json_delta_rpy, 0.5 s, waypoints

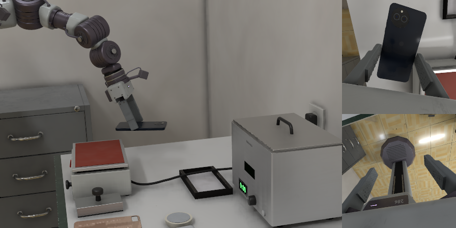R 294 -97 350, 0 0 -100, 0 -100 0, 104. L 704 90 115, 34 -12 -93, -34 -94 0, 71. Camera 469 -1524 573, 20 95 -26, 97 -22 -4

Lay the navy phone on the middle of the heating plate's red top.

{"right": {"position": {"x": -0.2, "y": -0.1, "z": 0.1}, "rotation": {"roll": 0.0, "pitch": -0.1, "yaw": 0.0}}, "left": {"position": {"x": -69.7, "y": -77.3, "z": 31.2}, "rotation": {"roll": 0.1, "pitch": 0.0, "yaw": -34.5}, "grip": 0.59}}
